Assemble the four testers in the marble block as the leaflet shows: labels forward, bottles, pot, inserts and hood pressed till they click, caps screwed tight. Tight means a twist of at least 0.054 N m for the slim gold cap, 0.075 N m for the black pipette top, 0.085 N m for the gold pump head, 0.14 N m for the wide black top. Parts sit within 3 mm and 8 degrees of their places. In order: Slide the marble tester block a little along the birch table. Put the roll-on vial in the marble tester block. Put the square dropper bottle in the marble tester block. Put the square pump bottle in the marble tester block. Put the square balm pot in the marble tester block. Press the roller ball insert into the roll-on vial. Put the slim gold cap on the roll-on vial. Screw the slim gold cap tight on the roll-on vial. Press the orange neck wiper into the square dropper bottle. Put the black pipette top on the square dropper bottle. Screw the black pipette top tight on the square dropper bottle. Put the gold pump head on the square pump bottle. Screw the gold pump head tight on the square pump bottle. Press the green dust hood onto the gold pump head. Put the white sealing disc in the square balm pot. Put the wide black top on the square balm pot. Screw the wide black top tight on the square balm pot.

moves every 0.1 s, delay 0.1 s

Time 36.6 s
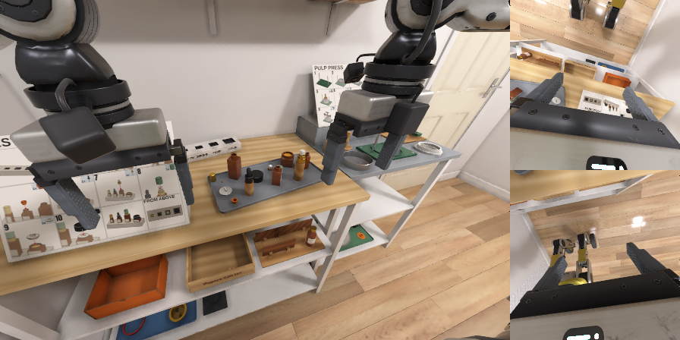C534 R543545312500600500594500535110e607494278 L462548294500600500406500465110e399504260 E479535

hold
R500498500 L500498500
R500492500e500492500 L500492500e500492500
R500483500e500483500 L500483500e500483500
R500477500e500478500 L500477500e500478500
R500474500e499477499 L500474500e501477500
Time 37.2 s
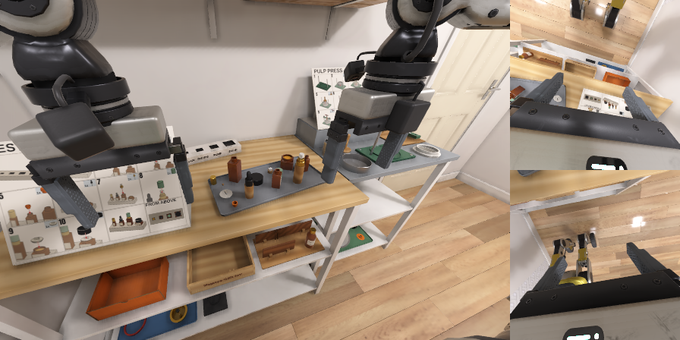C534 R543544312500600500594500535110e607496278 L462547294500600500406500465110e399505260 E479535

R500477500e499478499 L500477500e501478500
R500479500e500480500 L500479500e500480500
R500480500e500480500 L500480500e500480500
R500481500e500480500 L500480500e500480500
R500481500e500481500 L500481500e500480500
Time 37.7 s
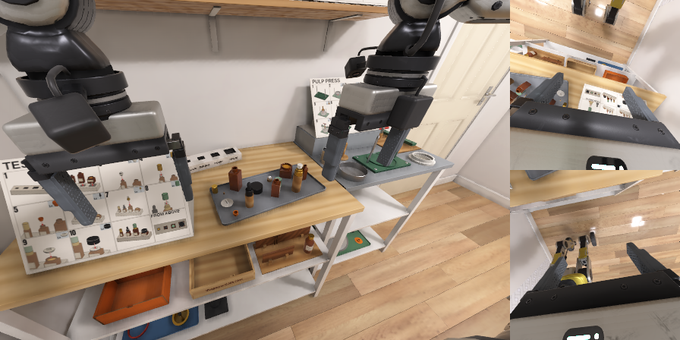C534 R543543312500600500594500535110e607495278 L462546294500600500406500465110e399505260 E479535

R500484500e501482501 L500484500e499482500
R500490500e501485502 L500490500e499486501
hold
hold
hold
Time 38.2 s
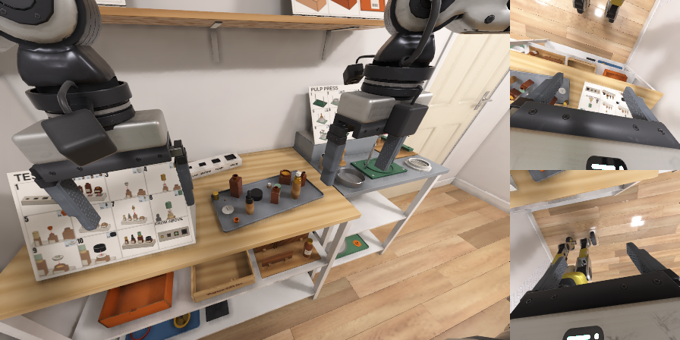C534 R543546312500600500594500535110e607494278 L462548294500600500406500465110e399505260 E479535

hold
hold
L500500500 B499500498
B497500490
B493500478
B489500465
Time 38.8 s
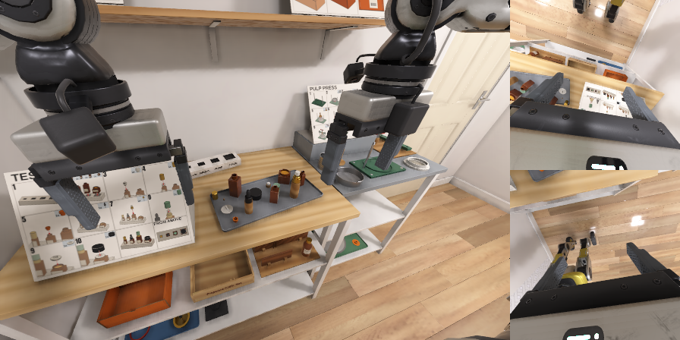C534 R543545312500600500594500535110e607494278 L462548294500600500406500465110e399505260 E479535

R502500499 B486501454
B484501445
L501500500 B481501437
B479501431
B478502427
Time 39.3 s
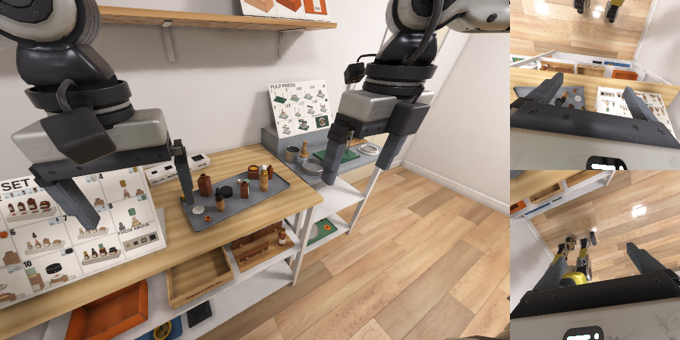C534 R544545312500600500594500535110e607495278 L462548294500600500406500465110e399505260 E479535

B477502425
B477501425
B478501428
B480502432
B482502438
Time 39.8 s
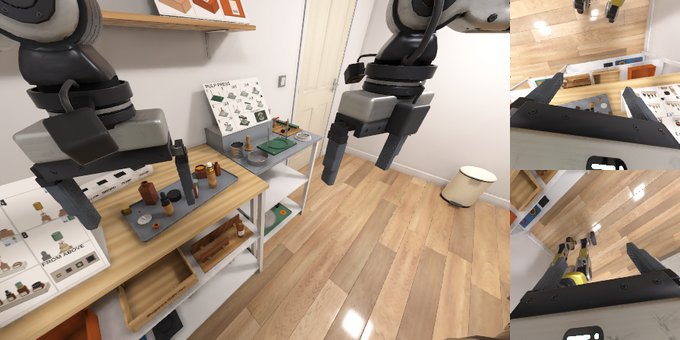C534 R543545312500600500594500535110e607495278 L462548294500600500406500465110e399505261 E479535

B484501447
B487500457
B490500467
B494500479
L498500500 B498500491
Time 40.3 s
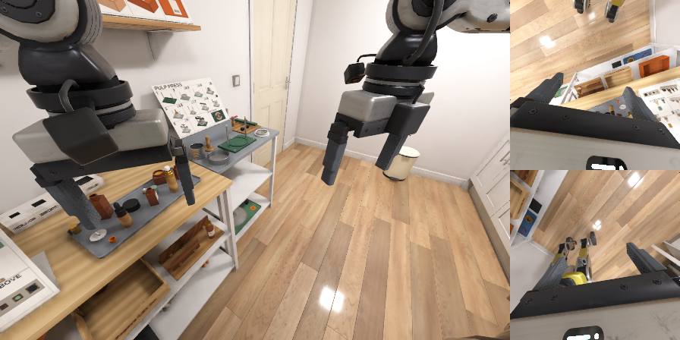C534 R543545312500600500594500535110e607495278 L462548294500600500406500465110e399505261 E479535

R498500501 B504500496
B513500494
B523500488
B532499482
B540499477
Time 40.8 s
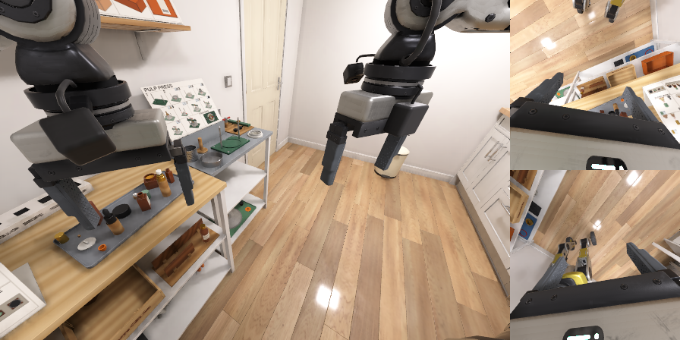C534 R543545312500600500594500535110e607495279 L462548294500600500406500465110e399505261 E479535

R501500500 B548499474
B555499471
B560498468
B564498465
L501500501 B566498464
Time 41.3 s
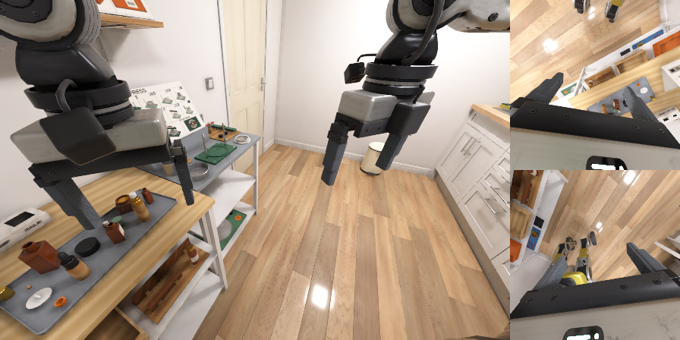C534 R543545312500600500594500535110e607495278 L462548294500600500406500465110e399505260 E479535

B567498463
B566497464
B564497465
B561498467
B556499469
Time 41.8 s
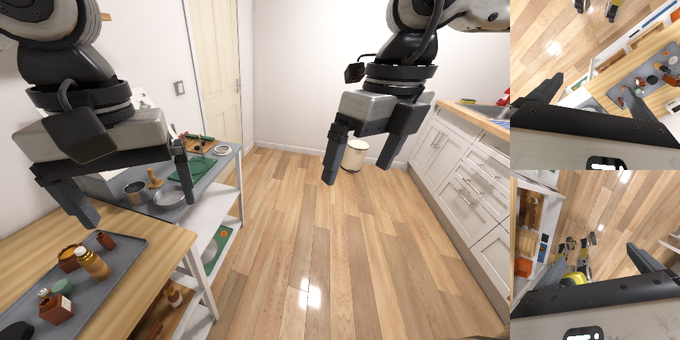C534 R543545312500600500594500535110e607495278 L462548294500600500406500465110e399505260 E479535

B550499472
B543499477
B535499481
B526499486
R500500499 B516500491
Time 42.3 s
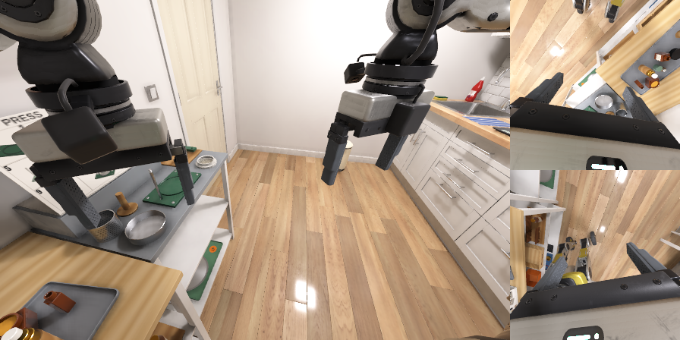C535 R543545312500600500594500535110e607495278 L462548294500600500406500465110e399505260 E479535

L500499498 B506500496
hold
R500499499
hold
hold
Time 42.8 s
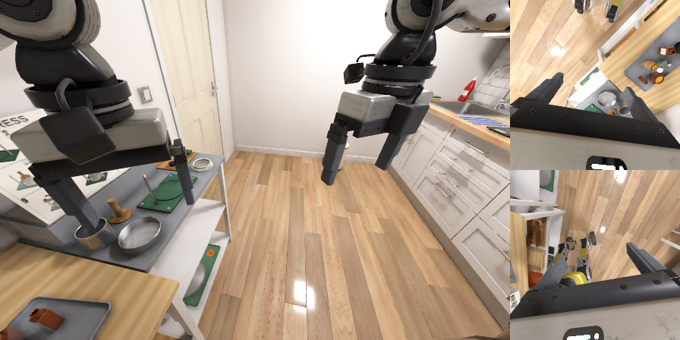C534 R543545312500600500594500535110e607495279 L462548294500600500406500465110e399505261 E479535

hold
hold
E501500
E512501
E534503
E564506
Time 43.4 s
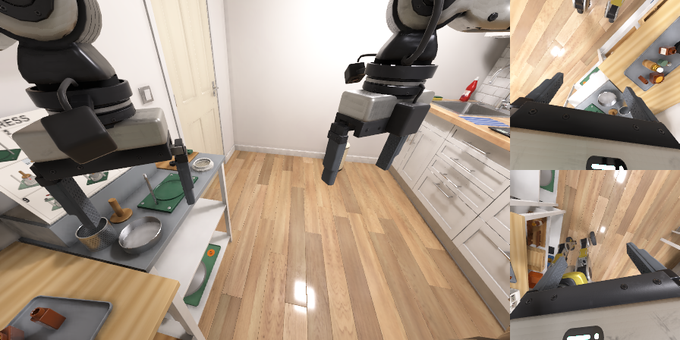C534 R544545312500600500594500533110e607494277 L463548295500600500406500466110e399505261 E480535

E595509
E622512
E642514
E654515
E658516
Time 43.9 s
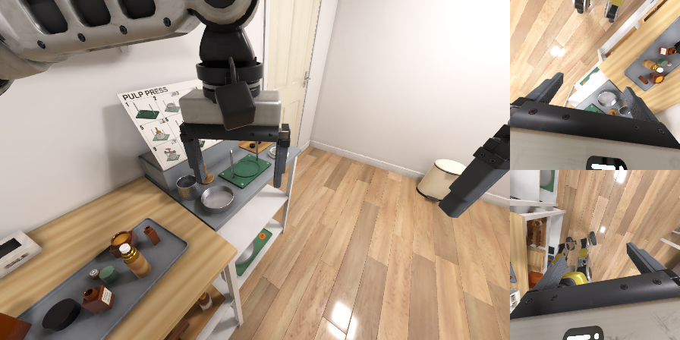C537 R579544279500600500598500482110e617493218 L500547305500600500402500517110e429504307 E510538

E653515
E640514
E619511
E591509
E559506
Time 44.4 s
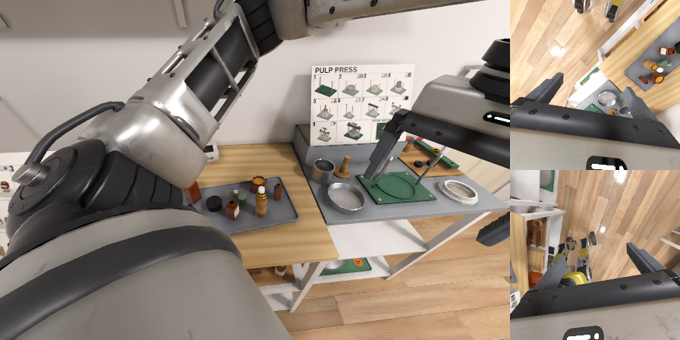C542 R591543207500600500555500417110e572492137 L555545282500600500445500583110e507502335 E556542

hold
hold
hold
hold
hold
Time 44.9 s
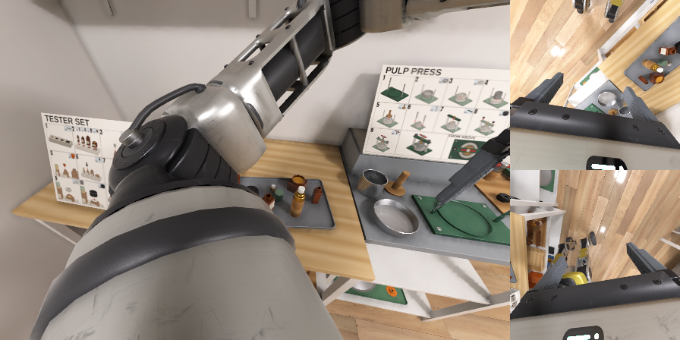C543 R584542189500600500537500407110e552491124 L564545270500600500463500593110e529502332 E568543

hold
L499501502500500500460
L494504510500498500460
L487509521501495499460
L479514533501492499475
L474517541500491499500
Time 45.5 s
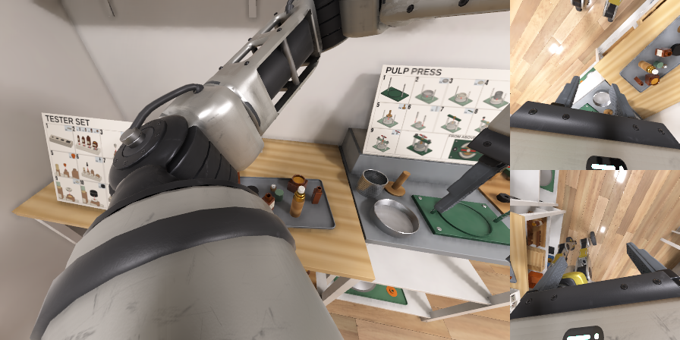C543 R584542189500600500537500407110e552491124 L560548276501600501458500591045e525503336 E568543

L473518545501490499500
L473518545501490499500
L473518544501490499500
L473518544501491500500e447520518
L473519544501491500500e444520513
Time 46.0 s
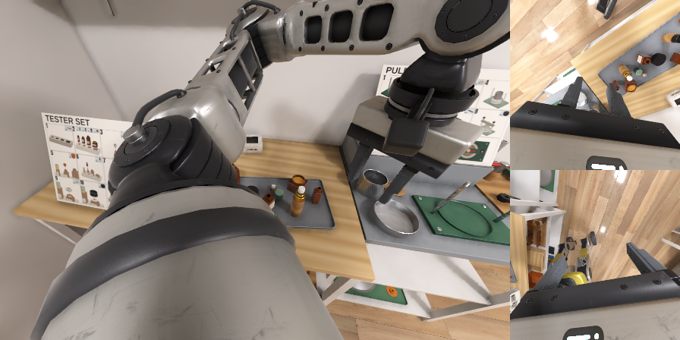C543 R584542189500600500537500407110e552491124 L545558301503600502442501581045e500514353 E568543

L473518544501490499500
L472518545502490499500
L472518545502490500500
L473518544501490500500
L473519544501490499500
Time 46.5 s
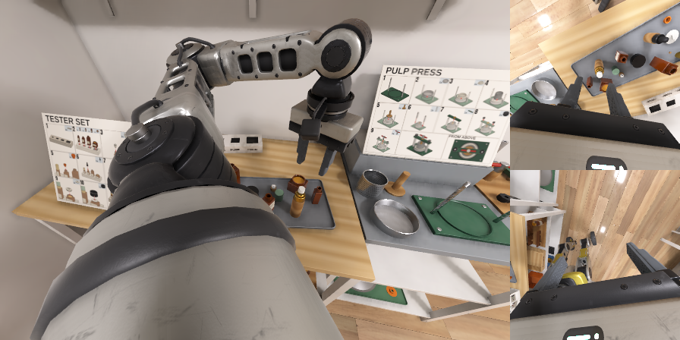C543 R584542189500600500537500407110e552491124 L530568326504600504428500569045e468527356 E568543

L473519545502490499500
L473518545502490499500e460515481
L473518545502490499500e465514480
L473518545502490500500e471512482
L473518544502490500500
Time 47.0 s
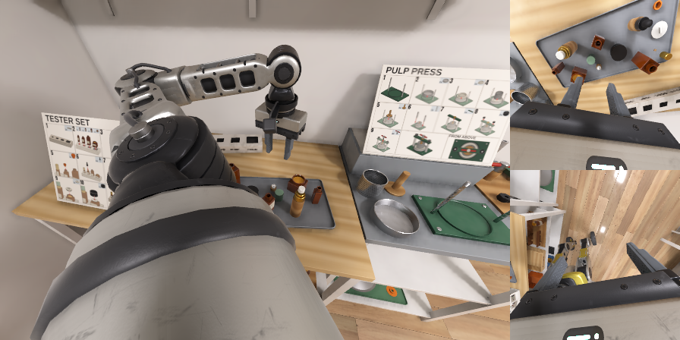C543 R584542189500600500537500407110e552492124 L515579351505600507416501554045e443537346 E568543

L473518544502490499500
L473518545502490499500
L473518545502490500500e490505491
L473518545502490500500
L474518545502490499500
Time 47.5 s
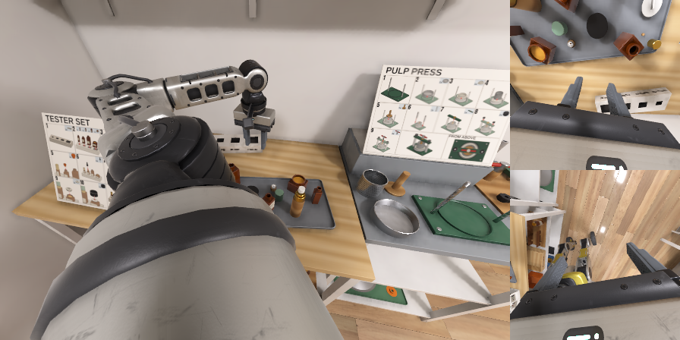C543 R584542189500600500537500407110e552492124 L500589375504599511407500537045e433539339 E568543

L473518545502490499500
L473518545502490500500e503500503
L474518545502490500500e507502506
L474518545502490499500
L474517546502490499500
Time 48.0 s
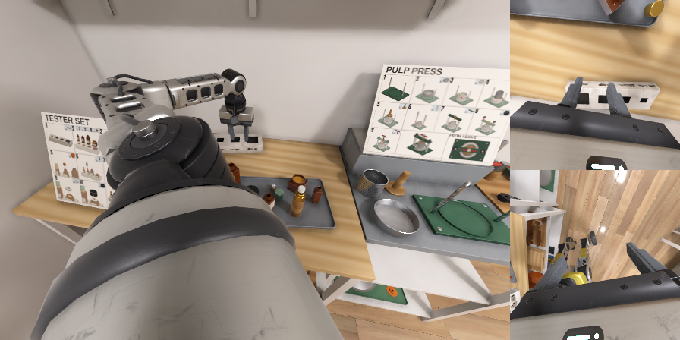C543 R584542189500600500537500407110e552491124 L485599400502599514402500518045e434539339 E568543

L475518546502490500500
L476519545502491500500
L477520543502491500500
L482518534502493500500
L489513523502495500500
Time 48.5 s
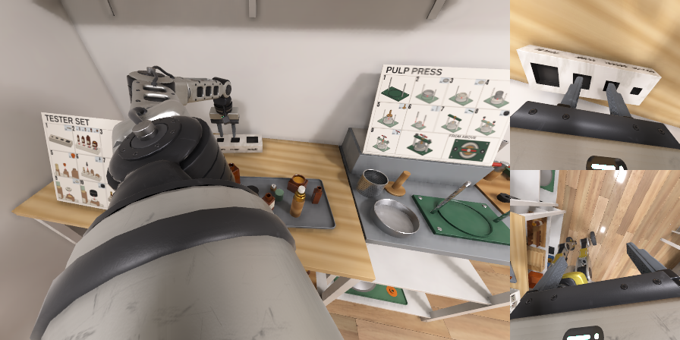C543 R584542189500600500537500407110e552491124 L470610424500599516400500501045e446537348 E568543

L495507513
L500503505
hold
hold
hold
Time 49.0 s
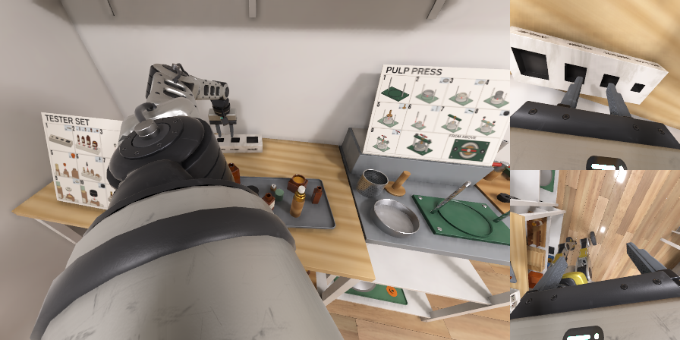C543 R584542189500600500537500407110e552491124 L468613428499599517400500498045e454535352 E568543

hold
L502503504
L504506507
L503510506
L501514502
L500515500
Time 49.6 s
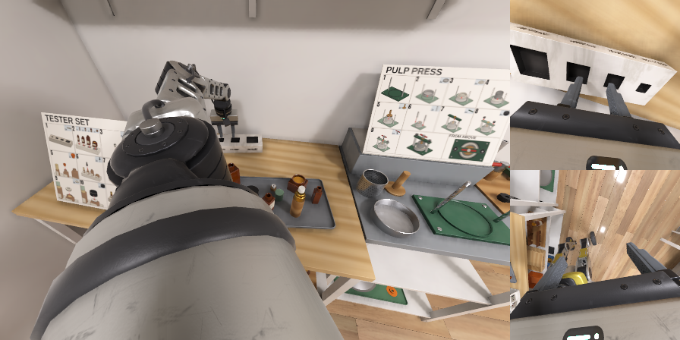C543 R584542189500600500537500407110e552491124 L469616430499599517400500498045e460535354 E568543

L500513500
L500510500
L500508500
hold
hold
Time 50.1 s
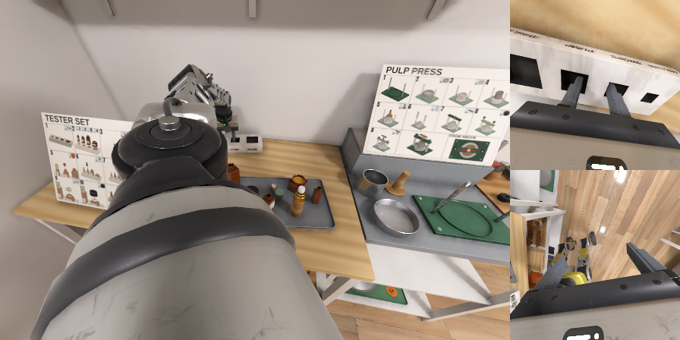C543 R584542189500600500537500407110e552491124 L469622430499599517400500498045e466538355 E568543

L500500500
hold
L500500500501500500460
L500500500500500500460
L502500500500500499465
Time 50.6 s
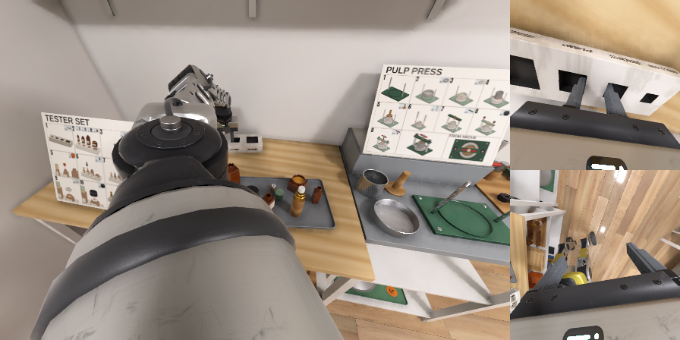C543 R584542189500600500537500407110e552491124 L468623430499598518400499498034e466537355 E568543

hold
L503500499
L503500495
L505500490
L508500483
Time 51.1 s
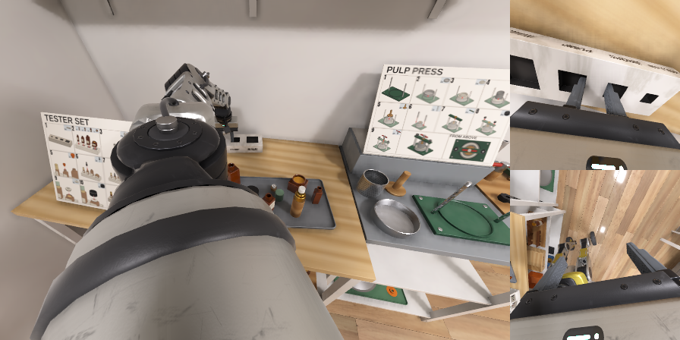C543 R584542189500600500537500407110e552491124 L468623429499598519400499498034e464537354 E568543

L511500478
L511500477
L511500478e480498493
L509500480
L507500483
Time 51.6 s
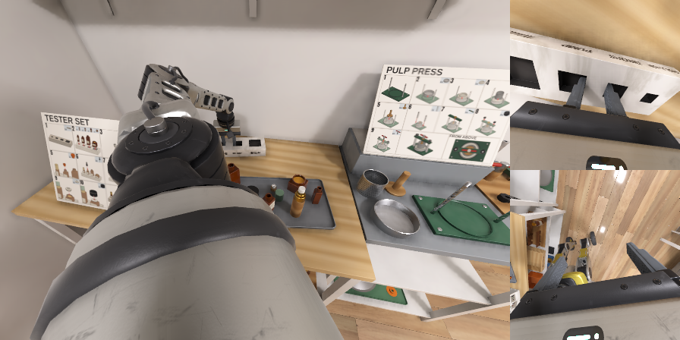C543 R584542189500600500537500407110e552491124 L472623421498598520400499496034e451536350 E568543

L504500490
L502500496
hold
L502500498
hold
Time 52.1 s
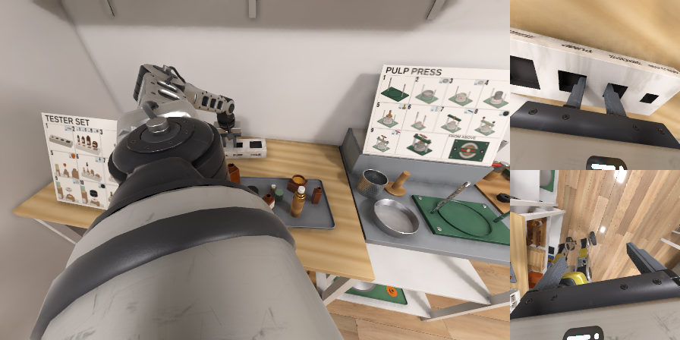C543 R584542189500600500537500407110e552491124 L472623420499598519400500497034e449535350 E568543

hold
L502500497498501500511
hold
hold
hold
L500499500
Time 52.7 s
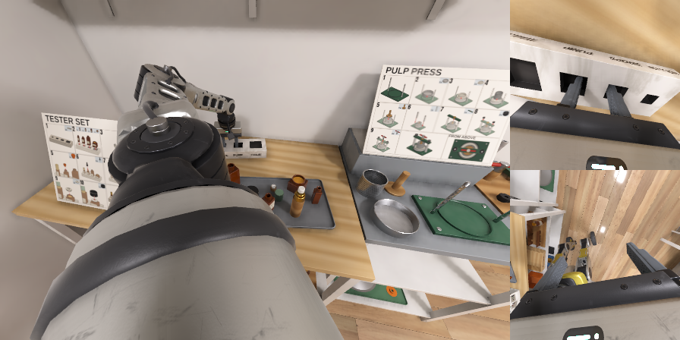C543 R584542189500600500537500407110e552491124 L473623419499598518400500498045e450535350 E568543

L500496500
L499491500
L500485500
L501480500
L500486500
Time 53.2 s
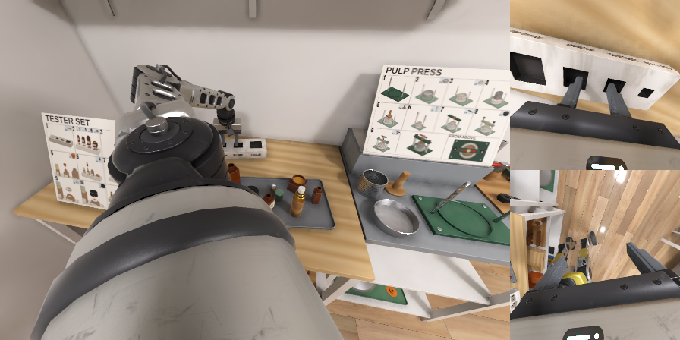C543 R584542189500600500537500407110e552491124 L473618419499598518400500498045e448535349 E568543

hold
hold
hold
L510499491499511500491
L521497481498524500500
L531495472498535500500
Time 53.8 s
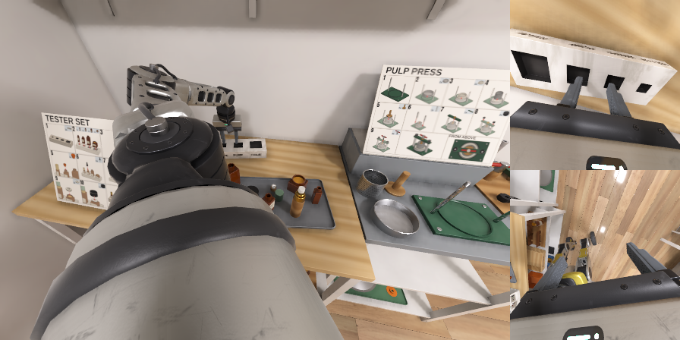C543 R584542189500600500537500407110e552491124 L475615418500599517400500504043e445535348 E568543

L538495466498543500500
L542495463498547501500
L542494462498547502500
L541494462498547502500e505502503
L541494462498547502500e508502505
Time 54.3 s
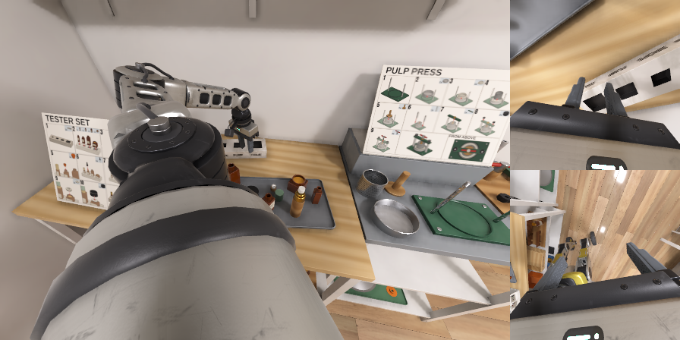C543 R584542189500600500537500407110e552491124 L495612399509599509434499575036e442534346 E568543

L541494462498547502500e514501508
L540494462499547503500
L540495463500547503500
L540495463500547502500
L540494463500547502500
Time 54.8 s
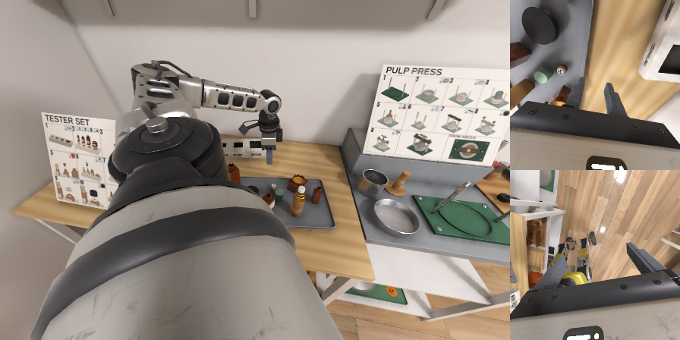C543 R584542189500600500537500407110e552491124 L517609378507600499518499598036e450534350 E568543

L539494463501547502500
L540494464501547502500
L540494464501547502500
L540495465502547501500e541496508
L538497466502545500500e542496506
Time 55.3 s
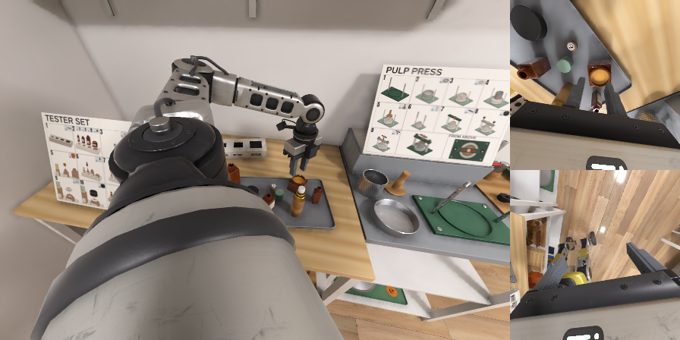C543 R584542189500600500537500407110e552491124 L539606358501600497589500546036e469533356 E568543

L531500472502534500500e535498503
L521504481501521500500e525500501
L511504491500510499500e513500500
L503503498500503499500e504500500
hold
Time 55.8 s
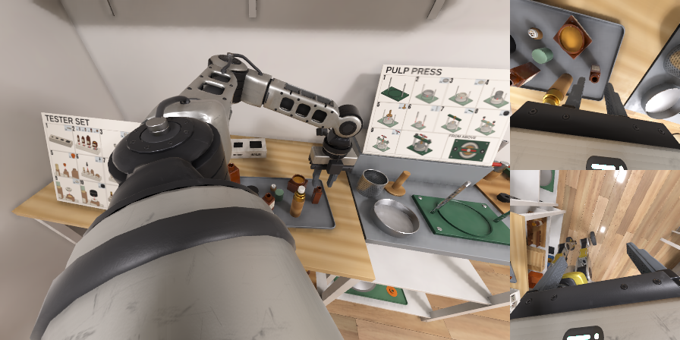C543 R584542189500600500537500407110e552491124 L554606345500600500600500492036e485532357 E568543

L500500500500500500500
L500500500
hold
L499501500
L499507500500497500500
L498514501500495500500
L499518501
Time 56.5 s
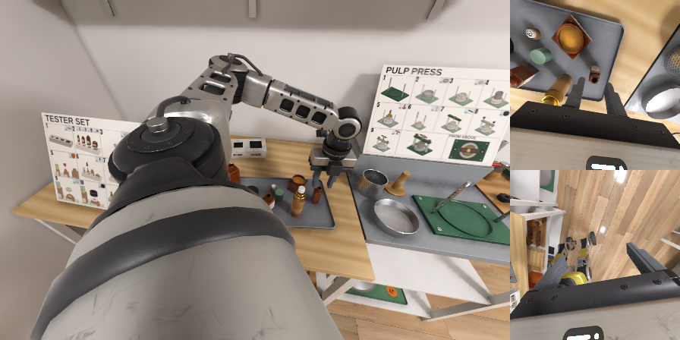C543 R584542189500600500537500407110e552491124 L553608345500600500600500494036e485533357 E568543

L500519500500499500500
L500517500
L500514500
L500510500
L500506500
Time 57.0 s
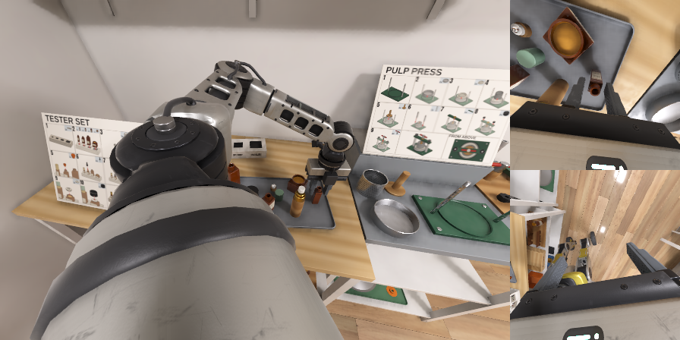C543 R584542189500600500537500407110e552491124 L553617345500600500600500497036e487535357 E568543

L500503500
hold
hold
L500500500500500500464
hold
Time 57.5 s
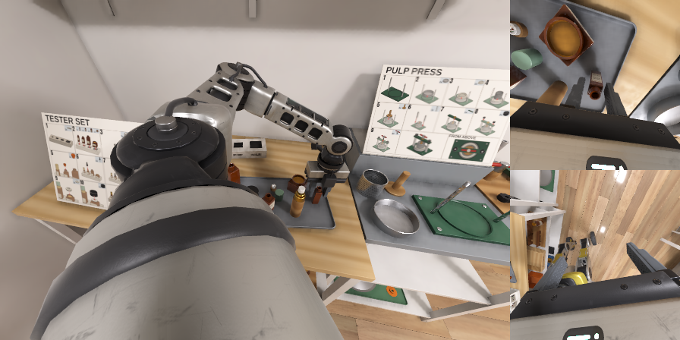C543 R584542189500600500537500407110e552491124 L553619345500600500600500497036e488536357 E568543

hold
hold
L500498500500499500500
L500488500500496500500
L499477501500489500500
L495467504500475500500
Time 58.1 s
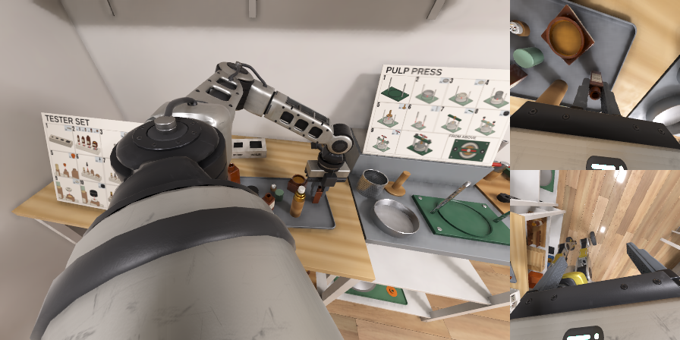C543 R584542189500600500537500407110e552491124 L553617345500600500600500499021e487535357 E568543

L489461509500463500500
L480468517500458500500
L472481524500457500500
L467493528499456501500
L466501529500456500500
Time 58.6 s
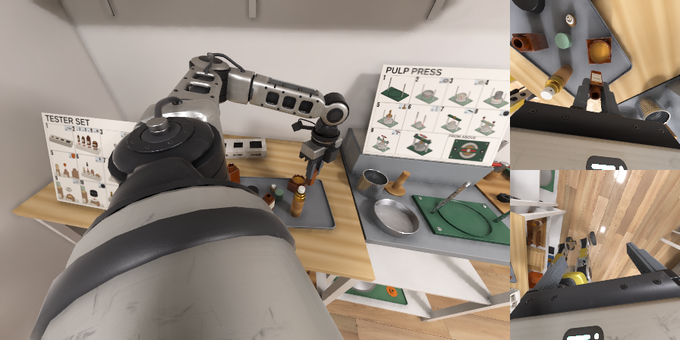C543 R584542189500600500537500407110e552491124 L545600352500600500579499561021e474532357 E568543

L465506530500457500500
L465506530500457500500
L465505529500457501500
L465506529500457501500
L466506530501456500500e478504491
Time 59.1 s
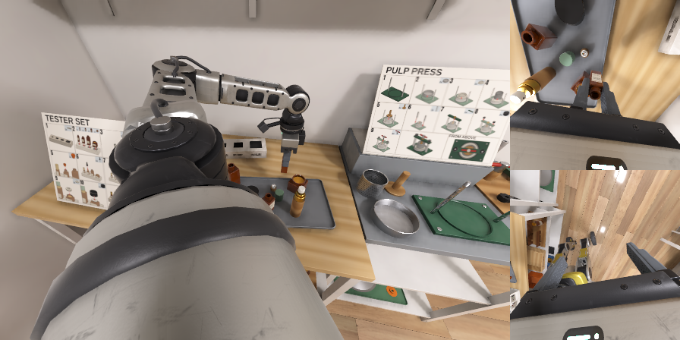C543 R584542189500600500537500407110e552491124 L525602369500600500507500600021e457533353 E568543

Re499502501 L467506529501458500500e481505491
L472504523500469500500e487503493
L480502516500480500500e492501494
L490502509500490500500
hold
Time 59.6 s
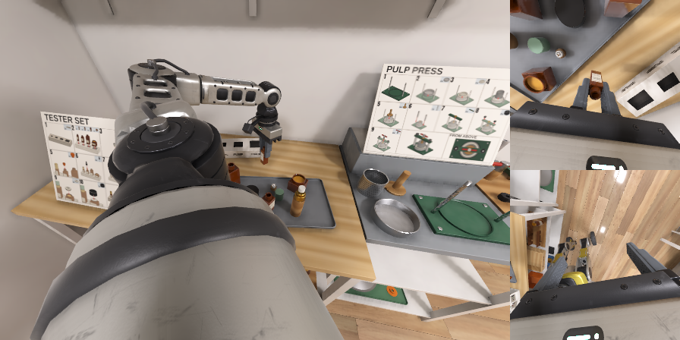C543 R584541189500600500537500407110e552491124 L509605382500600500445500583021e447534349 E568543

hold
hold
B500500501
B500500510
B500500525
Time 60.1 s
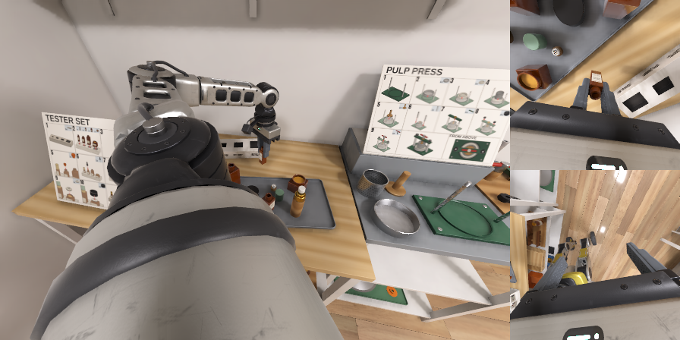C543 R584542189500600500537500407110e551491124 L509605383500600500443500582021e448534349 E568543

R500500501 L499500500 B500500533
L498500500 B500500529
B500500514
R500500499 L501499500
hold
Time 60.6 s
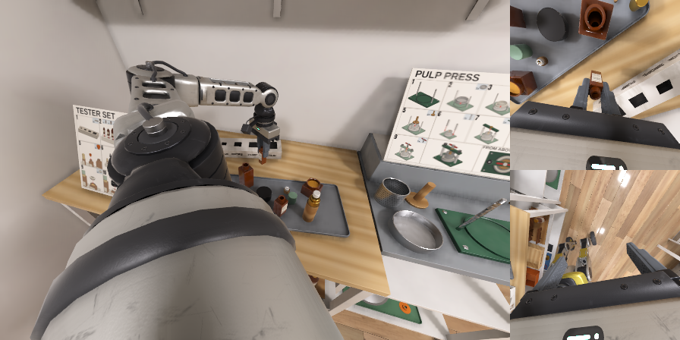C543 R584542189500600500537500407110e552491124 L509605383501600500443500582021e447534349 E568543

L501500500
hold
hold
hold
L491499508500494500500
L480498517500488500500
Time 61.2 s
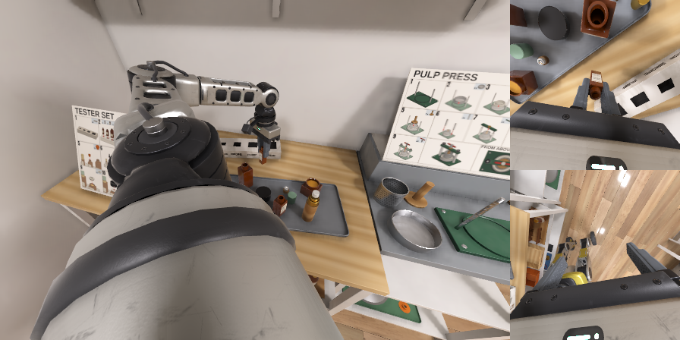C543 R584542189500600500537500407110e552491124 L509605383500600500443500582021e447534349 E568543

L469497526500482500500
L463496532500478500500
L460496534500476500500
L460497534501476500500
L460497534501476501500
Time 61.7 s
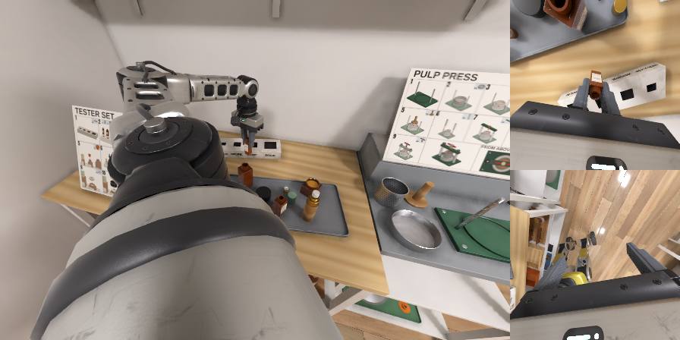C543 R584542189500600500537500407110e552491124 L492603398501600499418501557021e443534347 E568543

L460497534500476501500
L460497534500476500500
L462499533501477500500
L470503526501483501500
L479506518501490501500
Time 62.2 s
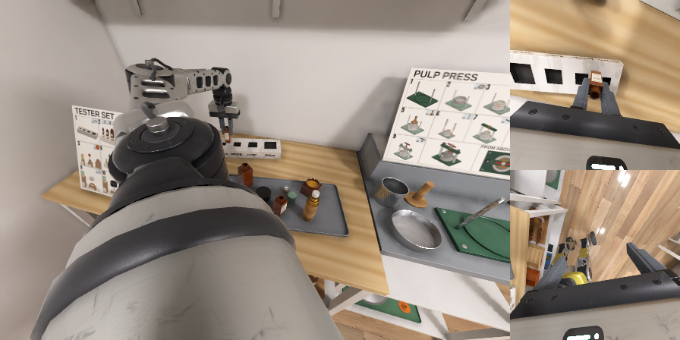C543 R584542189500600500537500407110e552491124 L470602416501600500401501515021e448534349 E568543

L489504510
L497502503500499500500
hold
hold
hold
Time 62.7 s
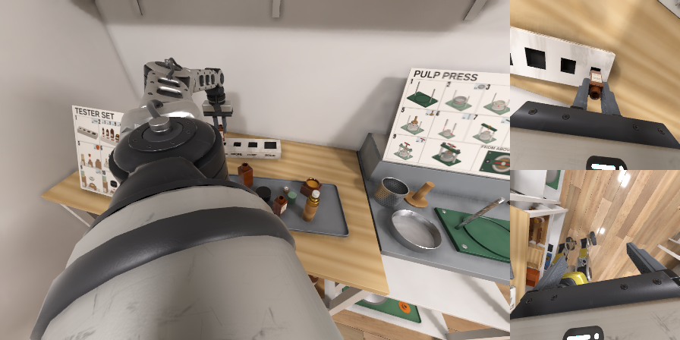C543 R584542189500600500537500407110e552491124 L464604421500600500400500505021e453534352 E568543

L500508501
L501516501
L501516501
L500512500
L500510500
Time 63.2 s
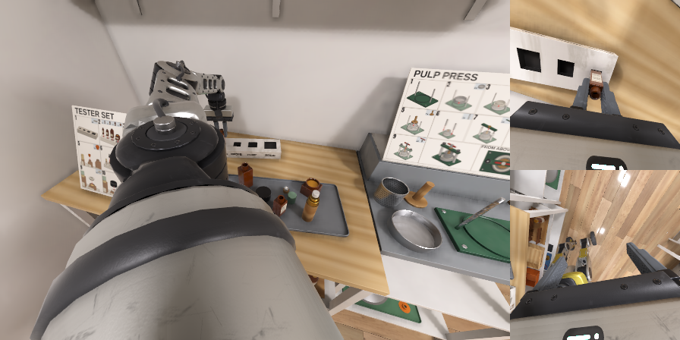C543 R584542189500600500537500407110e552491124 L465610422500600500400500505021e456534353 E568543

L500511500
L501513500
L501512500
L501511500
hold
